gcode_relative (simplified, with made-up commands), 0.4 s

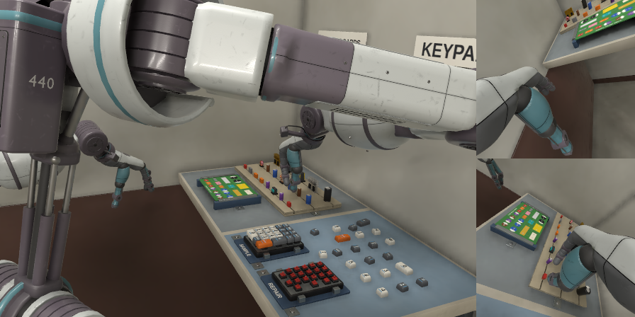R 591 -140 88, -1 0 -100, 65 76 0, 11, tips 22 36 153, 23 81 155, 8 54 93. L 425 338 -13, 5 2 -100, -100 2 -5, 119, tips 21 14 152, 30 -130 154, 6 -130 154. Base. Camera -410 -621 528, 79 52 -32, 56 -83 2

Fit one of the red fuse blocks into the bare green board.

T1 G91 G1 X1.2 Y-0.7 Z-4.5
